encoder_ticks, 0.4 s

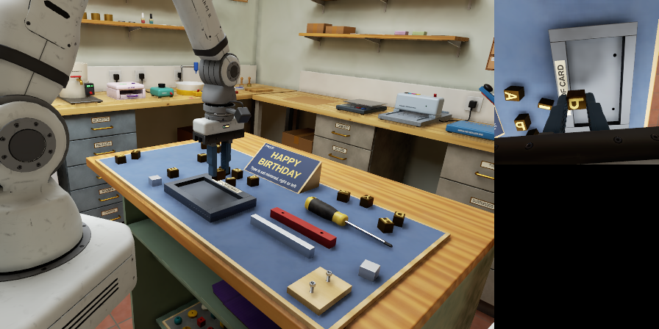R joints 19 21 127 -1 32 101, 447 -132 78, 1 -1 -100, -87 49 -1, 25. Torso joints 542. Base. Camera -251 -420 360, 90 28 -33, 32 -95 5
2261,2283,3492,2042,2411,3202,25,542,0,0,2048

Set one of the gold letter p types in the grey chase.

2263,2284,3496,2040,2408,3201,19,542,0,0,2048
